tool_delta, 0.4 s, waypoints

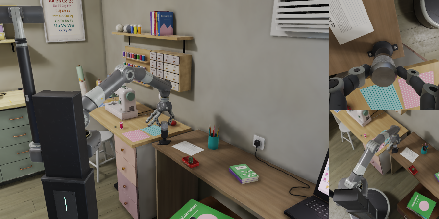R -11 740 1871, -2 100 -1, -96 -3 -29, 48, tips 0 -38 176, 30 119 162, 0 34 178, -30 124 157. Base. Camera 902, 0 32 95, 100 1 0

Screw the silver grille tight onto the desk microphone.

R500501500500500500482t500525492i500492506m500465486r500488509 B500500500
